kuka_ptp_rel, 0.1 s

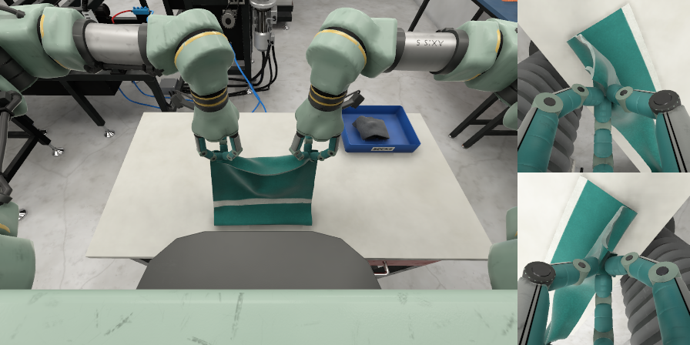R joints 94 33 -89 121 -121 110 52, 405 -114 1105, -1 0 -100, -100 0 1, 5, tips 0 -13 143, 10 4 142, -7 4 141. L joints 98 28 -94 119 -117 105 58, 405 81 1104, -1 0 -100, 100 0 -1, 1, tips 0 11 145, 6 -5 143, -4 -4 142. Torso joints 488. Base. Head 0 57. Camera 97 0 1510, 54 0 -84, 0 -100 0

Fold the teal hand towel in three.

R: PTP_REL {A1 -1.74, A2 -0.80, A3 -1.12, A4 -3.94, A5 -1.14, A6 -2.04, A7 -2.04}
R: GRIP(8.6)
L: PTP_REL {A1 -1.77, A2 -0.69, A3 -1.18, A4 -4.09, A5 -0.85, A6 -1.82, A7 -2.41}
L: GRIP(17.0)
